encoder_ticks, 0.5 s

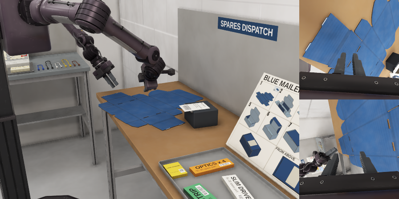R joints 92 76 -126 95 -18 41 -43, 481 -274 1007, 23 79 -57, -15 -55 -82, 50. L joints 83 40 -124 108 -15 -21 0, 474 40 928, 38 -46 -80, 50 -63 60, 15. Torso joints 859. Base. Camera -239 -1513 1447, 48 81 -34, 85 -52 -3
3091,2911,613,3123,1844,2517,1562,50,2992,2504,636,3272,1874,1809,2046,15,859,0,0,2048

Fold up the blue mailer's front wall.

3092,2910,613,3122,1843,2517,1563,50,2742,2551,621,3454,2319,1593,1678,26,858,0,0,2048
